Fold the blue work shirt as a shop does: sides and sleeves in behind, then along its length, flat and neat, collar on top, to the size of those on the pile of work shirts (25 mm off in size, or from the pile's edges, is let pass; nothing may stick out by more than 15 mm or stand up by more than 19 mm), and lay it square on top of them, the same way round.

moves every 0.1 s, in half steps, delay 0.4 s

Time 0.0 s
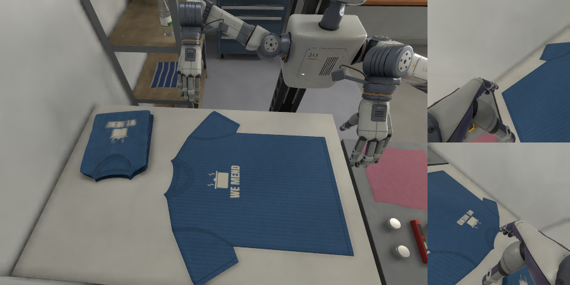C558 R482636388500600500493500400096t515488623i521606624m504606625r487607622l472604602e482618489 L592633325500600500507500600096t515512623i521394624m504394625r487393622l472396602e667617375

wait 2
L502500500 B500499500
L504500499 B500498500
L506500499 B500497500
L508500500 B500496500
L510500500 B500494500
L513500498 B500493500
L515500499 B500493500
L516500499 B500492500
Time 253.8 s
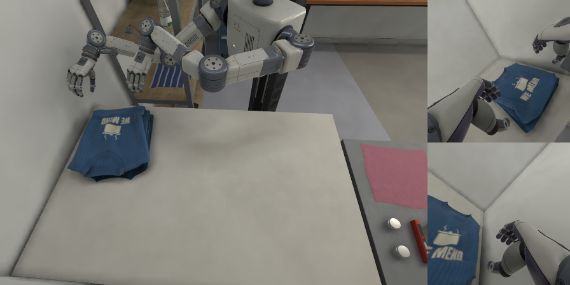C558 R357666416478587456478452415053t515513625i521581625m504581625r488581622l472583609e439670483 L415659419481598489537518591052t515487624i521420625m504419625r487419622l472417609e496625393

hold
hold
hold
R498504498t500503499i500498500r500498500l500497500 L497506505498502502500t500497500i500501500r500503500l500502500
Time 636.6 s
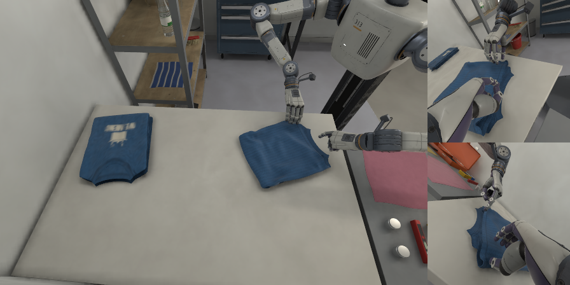C558 R590702406497592462505462408049t514514624i524579627m502577627r487579622l471579610e553643517 L624700366512598517585499447000t533422595i529390621m506460564r490462559l478463555e718643334

R504492503507522497500t501501501 L504500493
R504494503509524498500 L504500493
R502494502511528498500 L502500492
R504494503511530498500 L502500490502500500500
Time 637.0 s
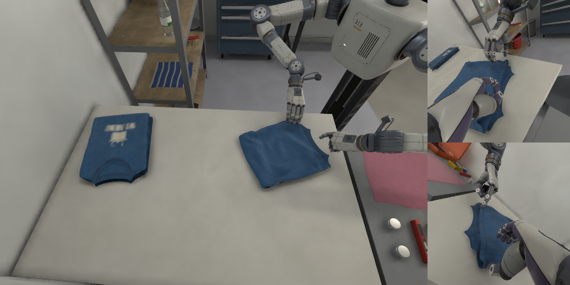C558 R590701406493594466494465406058t514510624i522584626m503583626r487583622l473584609e553644515 L624699365512598517585499447000t533422595i529390621m506460564r490462559l478463555e718643334

R504494503510530500500 L504500491
R504498503511532498500e503504454 L504500491
R502498502511534498500 L504498493
R500500500509534496500 L502498492
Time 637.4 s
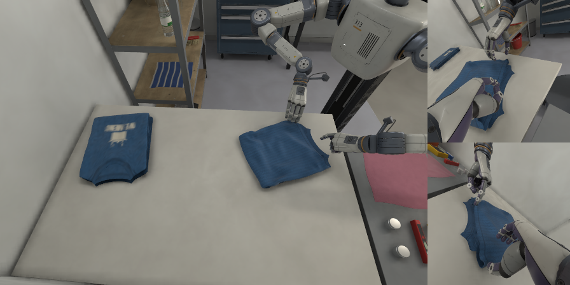C558 R590700407489596473476471407057t515511624i521583626m504583626r487583622l472585609e553646510 L625699363511598517585500447000t533422595i529390621m506460564r490462559l478463555e719642335

R500502500507534493500 L502500490
R500502502507536493500 L502500490
R502504502507536493500 L504500491
R502506500507534493500 L504500493
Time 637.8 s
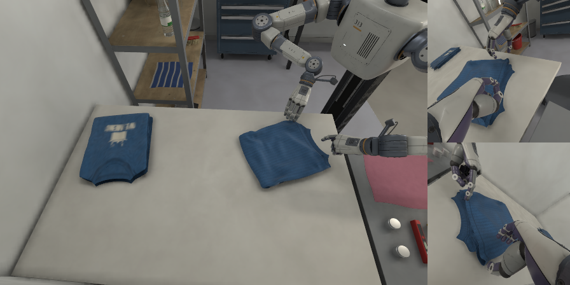C558 R591699408486598483454479414057t515511624i521583626m504583626r487583622l472585609e554648501 L626699361511598518585500447000t533422595i529390621m506460564r490462559l478463555e720641335

R500506500507534493500e516514460 L504500493
R500506500507532495500 L502500492
R500508500505532495500 L501500494
R498508500505530495500
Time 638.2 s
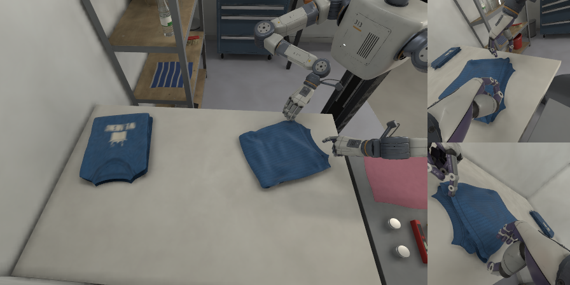C558 R591700409488599492432486428057t515511624i521583626m504583626r487583622l472585609e557652493 L626699359511598518585500447000t533422595i529390621m506460564r490462559l478463555e720640335

R498508500507528495500 L500500498
R500508498505518497500
R500510498500508498500
R500512500
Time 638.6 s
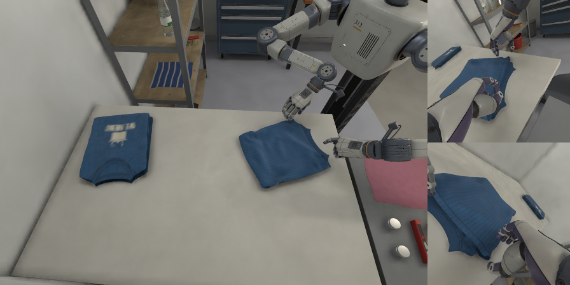C558 R591701409492600500414493449057t515511624i521583626m504583626r487583622l472585609e561657484 L627699358511598518585500447000t533422595i529390621m506460564r490462559l478463555e721640335

R498514502500500500500e500498502
R498514502
R498512500
R500512500
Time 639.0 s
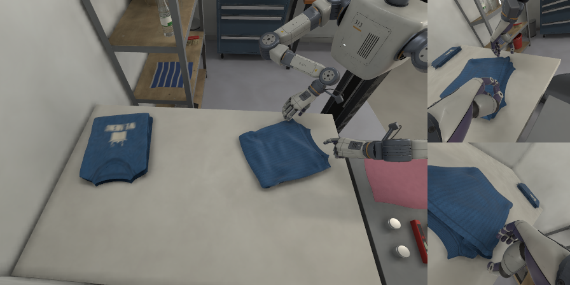C558 R591703409495600503409496459057t515511624i521583626m504583626r487583622l472585609e563659482 L627699357511598518585500447000t533422595i529390621m506460564r490462559l478463555e721640335

R500512500
R498512500
R498512500
hold
